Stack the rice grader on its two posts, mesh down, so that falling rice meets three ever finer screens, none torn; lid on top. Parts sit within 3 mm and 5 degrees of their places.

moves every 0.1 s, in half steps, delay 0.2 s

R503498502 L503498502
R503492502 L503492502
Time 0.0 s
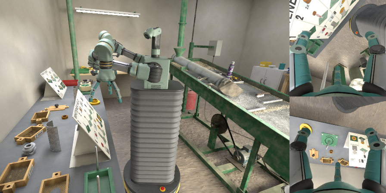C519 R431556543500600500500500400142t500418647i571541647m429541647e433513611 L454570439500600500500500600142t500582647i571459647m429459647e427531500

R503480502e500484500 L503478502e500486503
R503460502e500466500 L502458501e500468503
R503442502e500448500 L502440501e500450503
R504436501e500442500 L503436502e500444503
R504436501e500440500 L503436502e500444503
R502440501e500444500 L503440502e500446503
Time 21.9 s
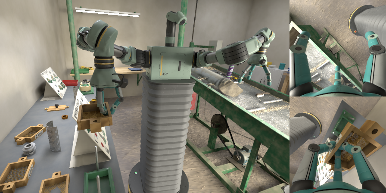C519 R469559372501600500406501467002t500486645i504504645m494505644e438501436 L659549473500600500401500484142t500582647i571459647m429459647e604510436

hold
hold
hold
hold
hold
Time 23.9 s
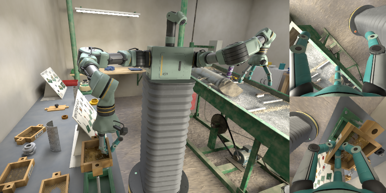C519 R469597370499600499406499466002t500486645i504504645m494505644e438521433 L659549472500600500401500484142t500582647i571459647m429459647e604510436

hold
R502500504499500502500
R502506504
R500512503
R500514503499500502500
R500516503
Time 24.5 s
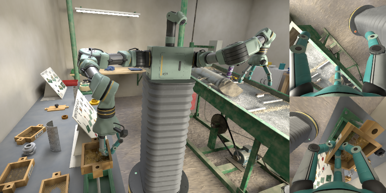C519 R469599370499600499406498466002t500486645i504504645m494505644e438522432 L659549472500600500401500484142t500582647i571459647m429459647e604510436

R500516503
hold
R500502503
hold
hold
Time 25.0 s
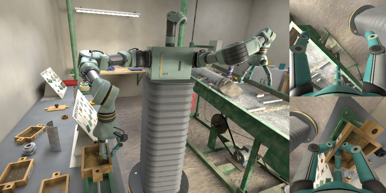C519 R469603370498600498406498466002t500486645i504504645m494505644e438525432 L659549472500600500401500484142t500582647i571459647m429459647e604510436

R502510504
R502526504
R502544504
R502552504
R500548503
R500538503
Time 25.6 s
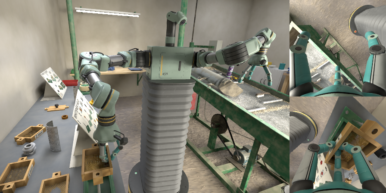C519 R469607370498600498406498466002t500486645i504504645m494505644e438527432 L659549472500600500401500484142t500582647i571459647m429459647e604510436

R500522503
R502508504
hold
hold
R502516504
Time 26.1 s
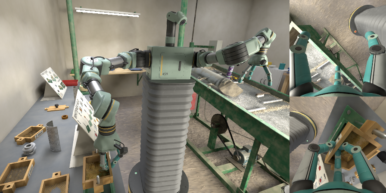C519 R469615370498600498406498466002t500486645i504504645m494505644e440532431 L659549472500600500401500484142t500582647i571459647m429459647e604510436

R500536503
R500558503
R502560501
R502552501
R502536504
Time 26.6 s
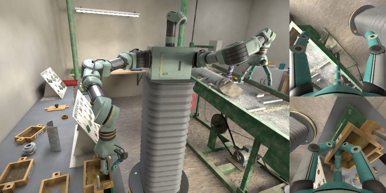C519 R469622370498600499406498466002t500486645i504504645m494505644e441535431 L659549472500600500401500484142t500582647i571459647m429459647e604510436

R502518504
R502506504
hold
hold
hold
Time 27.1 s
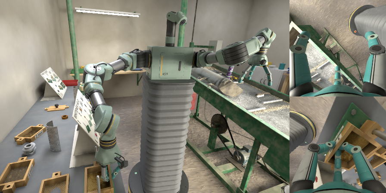C519 R469629370498600498406498466002t500486645i504504645m494505644e443540430 L659549472500600500401500484142t500582647i571459647m429459647e604510436

R500498503t500513493i485490489m514491490
Rt500500501i499500500m501500500
Rt500499500i501501500m499501500
R502492504t500498500i502501500m498501500
R500476503t500497499i503501499m497501499
R500452503t500492500i511505500m492504501
R500418503500500500500t500489500i517507500m489505501
R502392504t500492501i514506501m490505502
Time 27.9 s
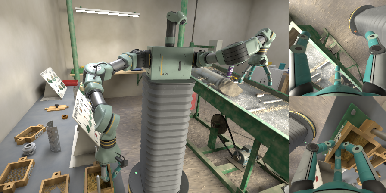C519 R469627370498600498406498466010t500482646i507507645m490507644e443539430 L659549472500600500401500484142t500582647i571459647m429459647e604510436

R503374502t500499500i508503501
R502368504m496502501
R502364504t500502500
R500364503
R502364501
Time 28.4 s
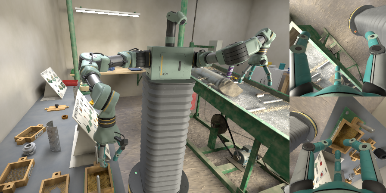C519 R469604370498600498406498466033t500475646i521513646m479512646e438527432 L659549472500600500401500484142t500582647i571459647m429459647e604510436

R503364502
R503368502
R503376502
R502400504
R500426503
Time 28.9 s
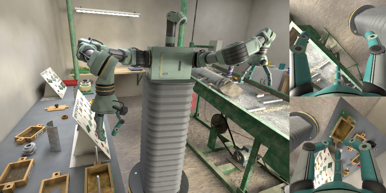C519 R469576370498600498406498466034t500475647i521513646m479512646e437512434 L659549472500600500401500484142t500582647i571459647m429459647e604510436

R500456503
hold
hold
hold
hold
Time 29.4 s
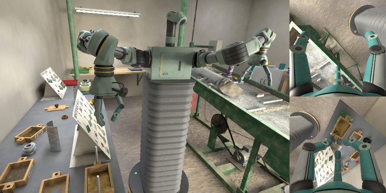C519 R469564370498600498406498466034t500475647i521513646m479512646e439504435 L659549472500600500401500484142t500582647i571459647m429459647e604510436

hold
B499498497
B497491487
B494482472
B490472456
B486464443
B482457433
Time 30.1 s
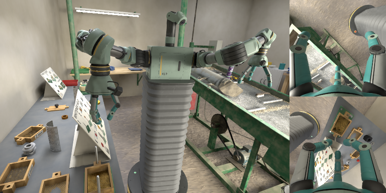C519 R462564373497600499405497470034t500475647i521513646m479512646e432504439 L656550468499600500401499487142t500582647i571459647m429459647e598510434

B480452426
B479450422
B479450421
B480453424
B482456430
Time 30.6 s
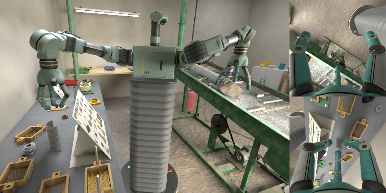C519 R404565402498600499400498493034t500475647i521513646m479512646e392504473 L615549450500600500401500510142t500582647i571459647m429459647e553510430

B485462440
B488469452
B492479466
B496489482
hold
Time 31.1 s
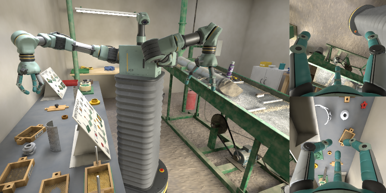C519 R357565443498600499401498515034t500475647i521513646m479512646e363504514 L574549442501600500406500533142t500582647i571459647m429459647e509510436

hold
hold
hold
hold
hold
